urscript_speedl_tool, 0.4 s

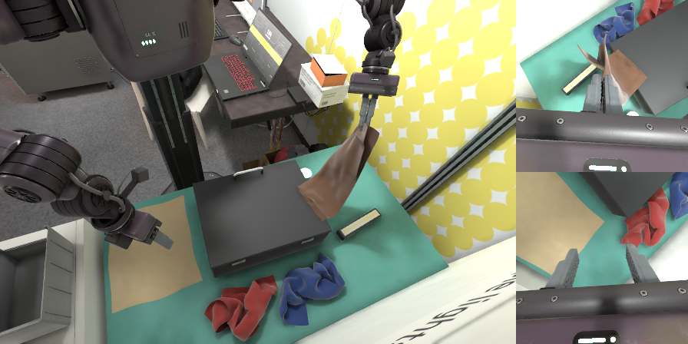R -201 566 204, 27 96 2, 91 -25 -32, 61. L 311 457 495, -6 76 -64, -96 14 26, 3. Base. Camera 848, 5 82 58, 100 -6 0

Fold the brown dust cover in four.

speedl(in_tool([0.000, 0.000, 0.000, 0.00, 0.00, 0.00]), a=5) # right
rq_move(114) # right
speedl(in_tool([-0.065, -0.014, -0.065, -0.07, -0.07, 0.57]), a=5) # left
rq_move(255) # left
set_base([0.000, 0.000, 0.000])
